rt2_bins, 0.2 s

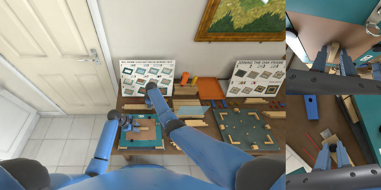R 586 -55 25, 0 0 -100, -94 34 0, 19. L 398 37 44, 0 -55 -83, 100 0 0, 31. Base. Head 0 55. Camera 99 -1 859, 58 0 -82, 0 -100 0

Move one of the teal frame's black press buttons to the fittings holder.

0 129 128 129 128 128 128 254 128 128 128 128 128 128 170 128 128 128 128 128
